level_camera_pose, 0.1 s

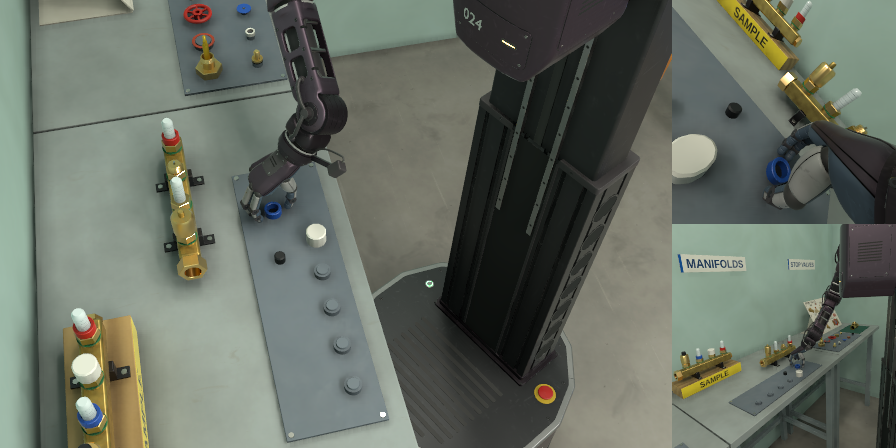R -102 1104 850, 0 100 0, -92 0 -40, 40, tips 12 13 104, 20 66 105, 5 66 105, -9 34 56, -18 33 50. Base. Camera 1123, 0 80 60, 100 0 0
R474776463500600500408500460040t500500500i500500500m500500500r500500500l500500500 B500500500

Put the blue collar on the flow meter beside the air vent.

R474776463500600500408500460033t500505500i500495500m500495500
